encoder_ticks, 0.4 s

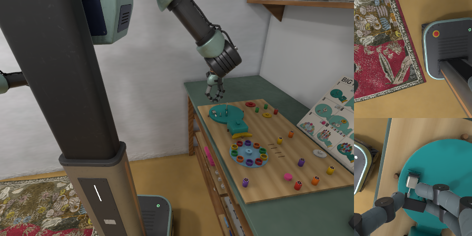R joints -9 40 90 40 -81 60, 370 -462 119, 0 -1 -100, 51 -86 1, 16, tips 0 -18 145, 12 11 144, -12 20 147. L joints -48 16 127 11 -77 90, 159 283 110, 0 0 -100, -17 -99 0, 126, tips 0 75 145, 12 -74 147, -12 -74 147. Torso joints 919. Base. Camera -586 -341 608, 84 8 -54, 7 -100 -4
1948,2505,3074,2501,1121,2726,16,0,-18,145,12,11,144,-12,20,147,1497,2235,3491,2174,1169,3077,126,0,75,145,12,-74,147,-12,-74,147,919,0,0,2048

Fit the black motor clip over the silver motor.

1947,2506,3077,2501,1121,2728,1,0,-10,142,12,10,144,-12,8,143,1497,2238,3490,2176,1170,3078,126,0,75,145,12,-74,147,-12,-74,147,919,-1,1,2054
